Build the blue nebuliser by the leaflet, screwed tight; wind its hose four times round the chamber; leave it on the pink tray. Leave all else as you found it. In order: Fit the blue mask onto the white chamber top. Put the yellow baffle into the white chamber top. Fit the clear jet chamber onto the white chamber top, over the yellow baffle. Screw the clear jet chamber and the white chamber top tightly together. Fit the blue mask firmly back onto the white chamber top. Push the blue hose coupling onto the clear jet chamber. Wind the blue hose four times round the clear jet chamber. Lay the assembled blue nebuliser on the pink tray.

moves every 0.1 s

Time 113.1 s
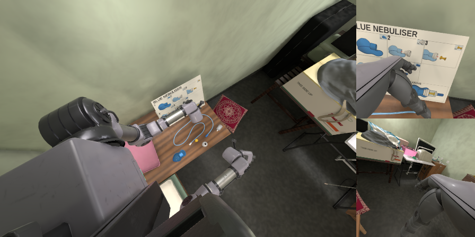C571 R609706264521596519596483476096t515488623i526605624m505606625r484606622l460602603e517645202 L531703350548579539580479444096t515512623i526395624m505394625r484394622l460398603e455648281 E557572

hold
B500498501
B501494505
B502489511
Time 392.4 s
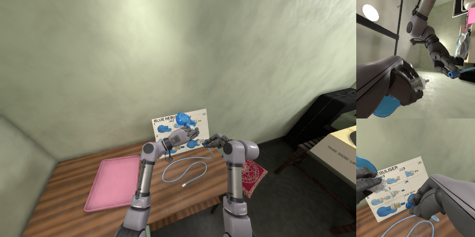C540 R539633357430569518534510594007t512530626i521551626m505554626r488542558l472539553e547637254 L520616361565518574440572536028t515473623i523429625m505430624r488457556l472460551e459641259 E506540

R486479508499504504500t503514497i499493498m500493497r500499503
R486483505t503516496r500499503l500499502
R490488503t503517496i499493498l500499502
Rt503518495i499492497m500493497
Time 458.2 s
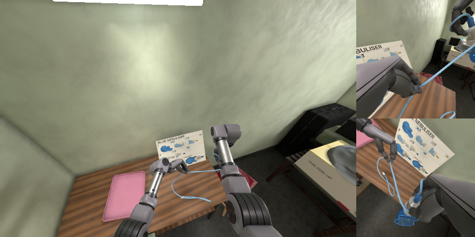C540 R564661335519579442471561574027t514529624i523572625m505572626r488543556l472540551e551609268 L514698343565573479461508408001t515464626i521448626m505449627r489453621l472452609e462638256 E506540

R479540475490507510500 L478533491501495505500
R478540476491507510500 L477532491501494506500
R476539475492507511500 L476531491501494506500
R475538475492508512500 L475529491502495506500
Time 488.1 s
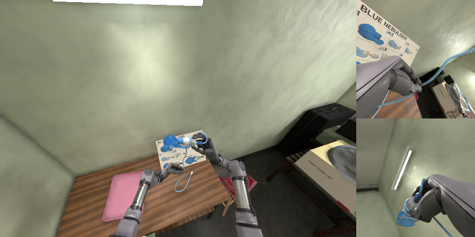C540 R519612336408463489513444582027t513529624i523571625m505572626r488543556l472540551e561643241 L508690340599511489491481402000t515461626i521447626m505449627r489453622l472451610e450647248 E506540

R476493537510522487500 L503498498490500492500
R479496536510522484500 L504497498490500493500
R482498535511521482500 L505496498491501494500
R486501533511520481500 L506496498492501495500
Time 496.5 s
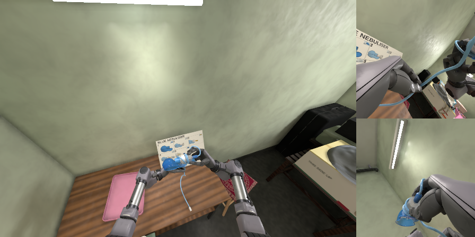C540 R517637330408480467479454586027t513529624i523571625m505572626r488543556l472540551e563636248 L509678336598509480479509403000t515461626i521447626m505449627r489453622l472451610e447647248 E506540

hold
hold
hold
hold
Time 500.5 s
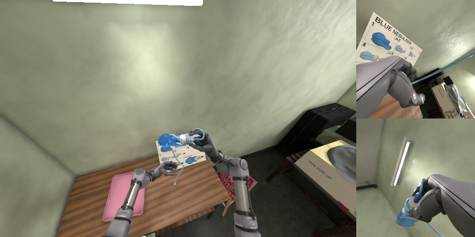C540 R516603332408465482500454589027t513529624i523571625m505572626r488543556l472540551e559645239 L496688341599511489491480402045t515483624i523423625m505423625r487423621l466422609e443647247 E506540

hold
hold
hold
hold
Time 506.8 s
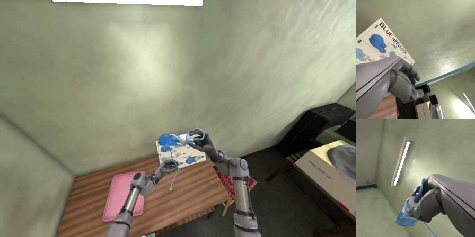C540 R516603332408465482500454589027t513529624i523571625m505572626r488543556l472540551e559645239 L497679343598482505502486401020t515471625i522436625m505436626r488434621l468434609e442649245 E506540

Lt500496500i499505500m500506500r500505500l501505500
Lt500495500i499506500m500506500r500505500l501505500
Lt500495500i499506500m500506500r500505500l501505500
Lt500495500i499506500m500506500r500505500l501505500
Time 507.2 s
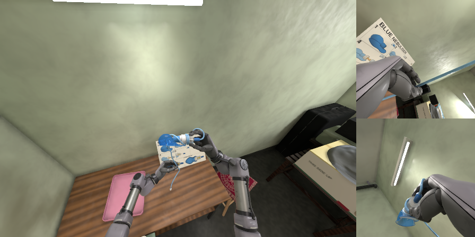C540 R516603332408465482500454589027t513529624i523571625m505572626r488543556l472540551e559645239 L497679343598482505502487401008t515466625i521442626m505444626r488440622l469440609e442649245 E506540

Lt500495500i499506500m500506500r500505500l501505500
Lt499494499i499506499m500507499r500505500l501505500
Lt500493499i499507498m500507498r500505500l501505500
Lt500495499i500504499m500503499r501506500l501506500
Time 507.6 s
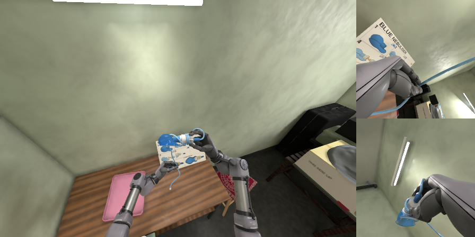C540 R516603332408465482500454589027t513529624i523571625m505572626r488543556l472540551e559645239 L497679343598482505502487401002t515465625i521447626m505449627r489446622l471446609e442649245 E506540

Lt500490497i500506498m500504498r501507500l501505500
Lt501486495i499508497m500506497
Lt501484495i499509497
hold
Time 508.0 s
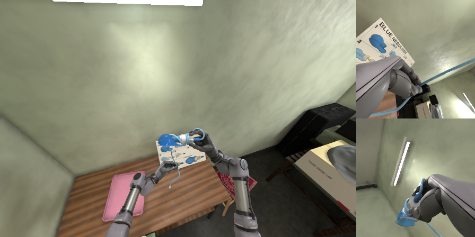C540 R516603332408465482500454589027t513529624i523571625m505572626r488543556l472540551e559645239 L497679343598482505502487401001t515464625i521448626m505449627r489453622l472451609e442649245 E506540

hold
hold
Li499509497
hold
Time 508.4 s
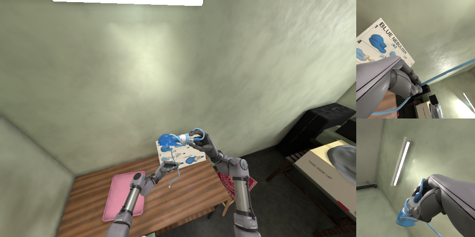C540 R516603332408465482500454589027t513529624i523571625m505572626r488543556l472540551e559645239 L497679343598482505502487401001t515464625i521448626m505449627r489453622l472451609e442649245 E506540

Lt501483495m500506497
hold
hold
Lt501482494i499509496m500506497
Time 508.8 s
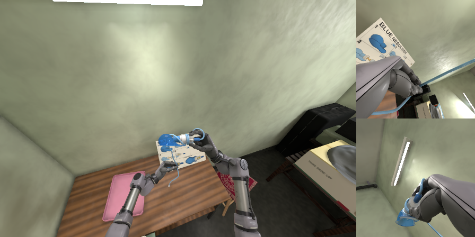C540 R516603332408465482500454589027t513529624i523571625m505572626r488543556l472540551e559645239 L497679343598482505502487401000t515464626i521448626m505450626r489453622l472451609e442649245 E506540

hold
hold
hold
hold
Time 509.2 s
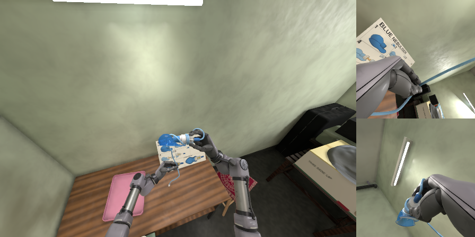C540 R516603332408465482500454589027t513529624i523571625m505572626r488543556l472540551e559645239 L497679343598482505502487401000t515463625i521447626m505449627r489453622l472451609e442649245 E506540

hold
hold
hold
hold
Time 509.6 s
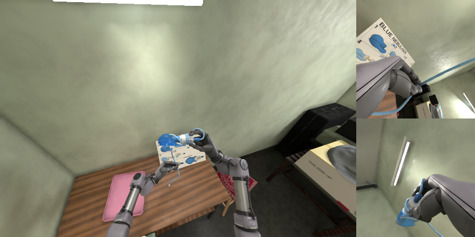C540 R516603332408465482500454589027t513529624i523571625m505572626r488543556l472540551e559645239 L497679343598482505502487401000t515463625i521447626m505449627r489453622l472451609e442649245 E506540

hold
hold
hold
R503503485497494500500 L500500496503502504500
R507506469494487500500 L501501491506504509500
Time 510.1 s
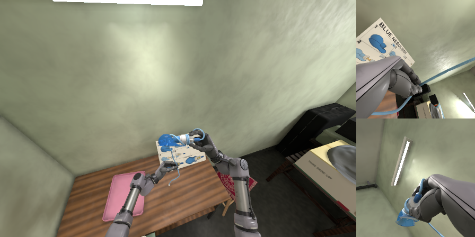C540 R517604330409465480497455589027t513529624i523571625m505572626r488543556l472540551e559646238 L497679343599483503501488401000t515463625i521447626m505449627r489453622l472451609e442649245 E506540

R511511454491482498500 L503503487508506513500
R513512448490480495500 L505504487509507514500
R512516443489480491500 L506503489511508515500
R511521440489481486500 L506505489512508517500
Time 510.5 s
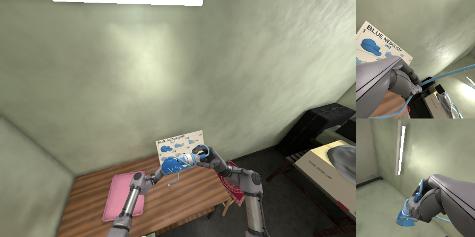C540 R522609308414467462471469591027t513529624i523571625m505572626r488543556l472540551e567652225 L499681338600503493493501400000t515463625i521447626m505449627r489453622l472451609e442651241 E506540

R508526441490483482500 L506508489511508517500
R507531443491485480500 L506510491511508517500
R506537445491487478500 L504514491511508517500
R505542448492489476500 L503519490511507517500
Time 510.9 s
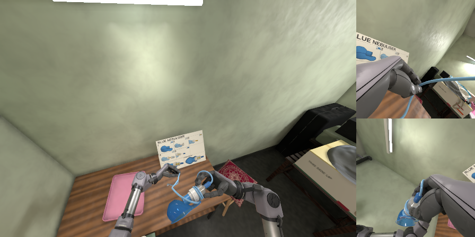C540 R524622285416483448448493585027t513529624i523571625m505572626r488543556l472540551e577656209 L501687333595529485480513403000t515463625i521447626m505449627r489453622l472451609e444652240 E506540

R505546454492492476500 L501525488509506517500
R505550457492494476500 L500529487508506518500
R506552461492496477500 L499534484506505517500
R506554462493497478500 L499538482506505517500
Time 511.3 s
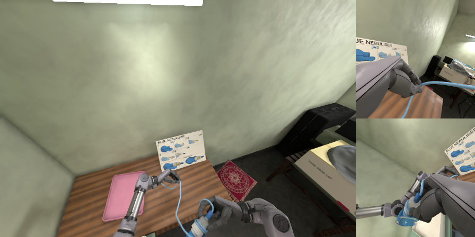C540 R526642267419503442444522580027t513529624i523571625m505572626r488543556l472540551e582657195 L501699328583552482468518407000t515463625i521447626m505449627r489453622l472451609e447653238 E506540

R507556463493498479500 L498540481505504517500
R507555466494499480500 L496539483505503517500
R509556468496500480500 L497538485506503516500
R512556472498501479500 L499534489507503515500
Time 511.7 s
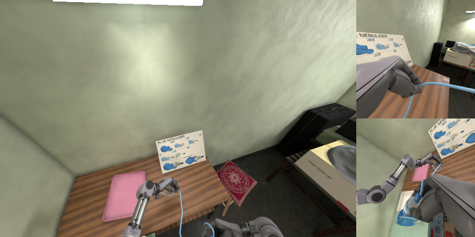C540 R530666252423521440452544576027t513529624i523571625m505572626r488543556l472540551e578658181 L499716320568571483460517410000t515463625i521447626m505449627r489453622l472451609e450654234 E506540

R519557478502501477500 L501528496508503514500
R525553486505499475500 L503522501508502513500
R533547497509497473500 L502513507507502511500
R537538508512495473500 L500505510506502509500
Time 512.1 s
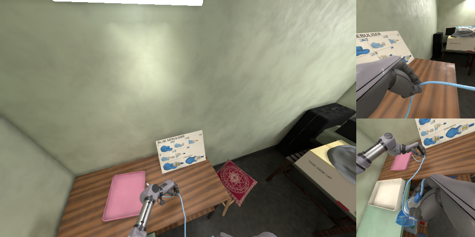C540 R540689246435549442469553579027t513529624i523571625m505572626r488543556l472540551e571658173 L499726320553584489453518414000t515463625i521447626m505449626r489453622l472451609e455653235 E506540

R541525520514494473500 L498498512505502507500i499511496
R543515529515492473500 L498496511504502505500
R544504538515491474500 L499495509503503504500
R544495544515490475500 L501495508502503503500
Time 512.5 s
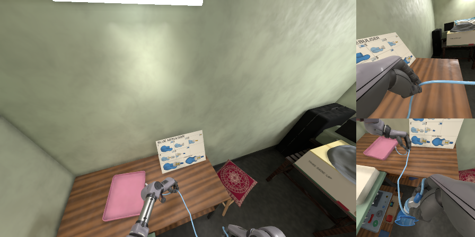C540 R559698256464578450479546586027t513529624i523571625m505572626r488543556l472540551e568660181 L498725325546588493449520416000t515463625i521447626m505449626r489453622l472451609e456652238 E506540

R542486547514491476500 L505497506501503502500
R540479549513491476500 L508499504500503502500
R535472549512492478500 L511498503500503501500
R532466550512492479500 L514497503
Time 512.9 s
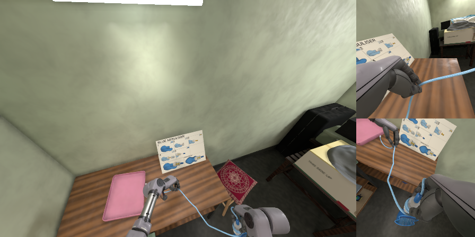C540 R576691276497593463482536591027t513529624i523571625m505572626r488543556l472540551e566660197 L501724327544590491445519419000t515463625i521447626m505449626r489453622l472451609e458650241 E506540

R528462549511493481500 L515494505500502499500
R524458549510494483500 L516491507499502498500
R518455548510495485500 L514486509499502497500
R514452547510496486500 L514482510499502497500
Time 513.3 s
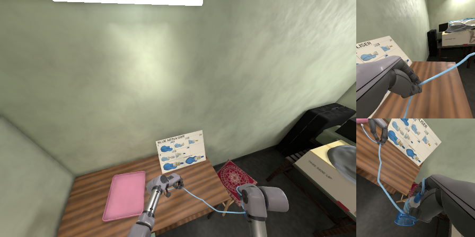C540 R587675295522595476482528594027t513529624i523571625m505572626r488543556l472540551e563657215 L507721329546588489443520420000t515463625i521447626m505449626r489453622l472451609e461647245 E506540

R510450546510497488500 L512478511500502496500
R507448545510497489500 L511474513499502496500
R505447542510497490500 L510472514499502496500
R503447540509498491500 L509470515499502495500
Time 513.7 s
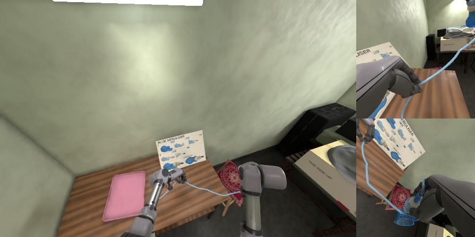C540 R591654314537592491481517597027t513529624i523571625m505572626r488543556l472540551e559649233 L512710334550586487442522422000t515463625i521447626m505449626r489453622l472451609e462643249 E506540

R501446538509499492500 L509470514498502495500
R500444539509500492500 L510469514497501494500
R499445538509501492500 L511469513496501494500
R497448538510503493500 L510471511495500495500
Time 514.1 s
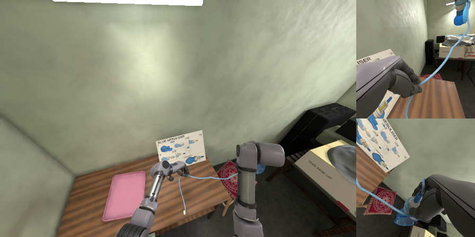C540 R592632330547588501483508598027t513529624i523571625m505572626r488543556l472540551e555637249 L516698339556581483442524422000t515463625i521447626m505449626r489453622l472451609e463639255 E506540

R495454540511505495500 L505474510492499495500
R495463541511507498500 L501480507489498496500
R495478540511507500500 L496489502487497497500
R494489536511507501500 L495495499486497499500
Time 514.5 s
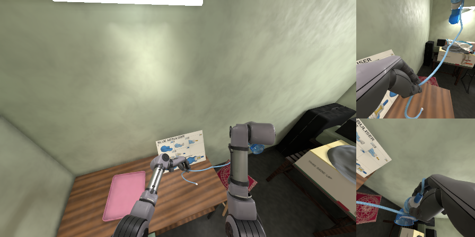C540 R590616347551585510492494599027t513529624i523571625m505572626r488543556l472540551e551625259 L518689342561575474446516417000t515463625i521447626m505449626r489453622l472451609e463635259 E506540

R496498521507504501500 L495500497491498500500
R498500508504502501500
hold
L501500500
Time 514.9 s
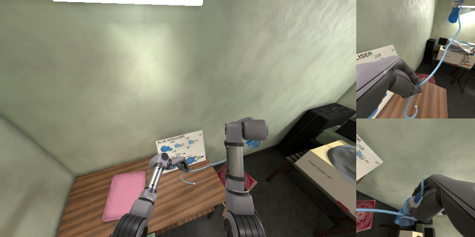C540 R589615352551585513496487599027t513529624i523571625m505572626r488543556l472540551e550623260 L516689341562572469447509416000t515463625i521447626m505449626r489453622l472451609e462634260 E506540

hold
hold
hold
R502501488496497498500 L491492500505501500500
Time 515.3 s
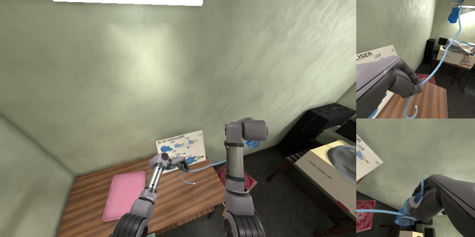C540 R589615352551585513496487599027t513529624i523571625m505572626r488543556l472540551e550623260 L516689341562572469447509416000t515463625i521447626m505449626r489453622l472451609e462634260 E506540

R504504476492495498500 L484487500510502500500
R506514465490493499500 L485495497512503501500
R506524461489493500500 L492507496513503502500
R506535460489494502500 L494517494511502504500
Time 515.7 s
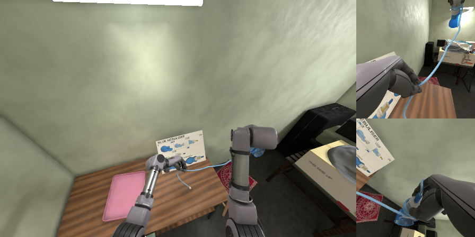C540 R591621340551586508487499599027t513529624i523571625m505572626r488543556l472540551e552630255 L512687341560577479444521420000t515463625i521447626m505449626r489453622l472451609e460640254 E506540

R504542462490495504500 L493523492507501505500
R503548464491497506500 L492526491505500505500
R502551465491499507500 L491528490503500505500
R500550466491500507500 L490528489502499505500
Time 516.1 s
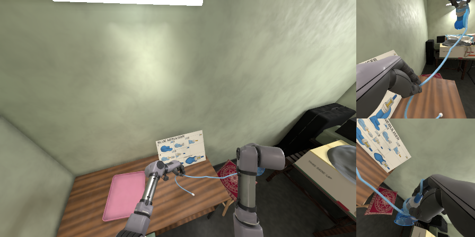C540 R592639324545589499482510598027t513529624i523571625m505572626r488543556l472540551e556642243 L508697338554583485442524422000t515463625i521447626m505449626r489453622l472451609e459644250 E506540

R499549466492501507500 L491526490502499505500
R498548464492501508500 L493526489502499504500
R498547463492502508500 L493525490501498504500
R496545463492502508500 L493523491501498504500
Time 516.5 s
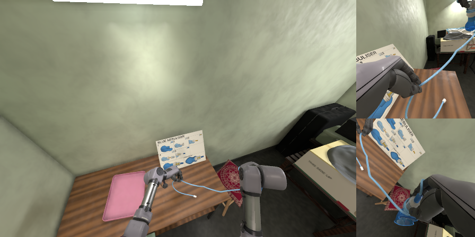C540 R591659310535593488481519596027t513529624i523571625m505572626r488543556l472540551e560651229 L505708334549586488442522421000t515463625i521447626m505449626r489453622l472451609e458646246 E506540

R493545462491503509500 L492521491501498504500
R490543460491503511500 L491518493501498503500
R487540460492503512500 L490515494500498503500
R484539459492504513500 L490511497500498503500
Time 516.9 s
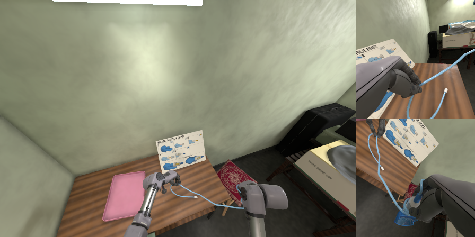C540 R586677293521595476482528594027t513529624i523571625m505572626r488543556l472540551e563658213 L501716331545588490443520420000t515463625i521447626m505449626r489453622l472451609e457649243 E506540

R481537459491505514500 L490508498500498502500
R477533459491505516500 L491504500500498501500
R473530459490506517500 L491502501500498500500
R470526458490507518500 L494501501500498500500
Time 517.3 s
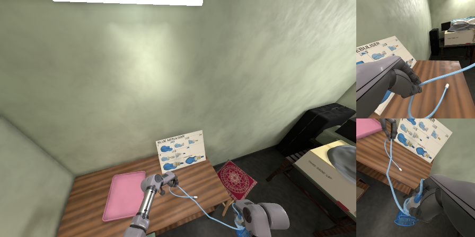C540 R576691276499593463482536592027t513529624i523571625m505572626r488543556l472540551e565660197 L497718330544589491445519419000t515463625i521447626m505449626r489453622l472451609e456649242 E506540

R466522458489507520500 L496501502500497500500
R464516458488508521500 L501502501500497499500
R463510460487508522500 L504504500499497498500
R460503463487508523500 L507507498499498497500
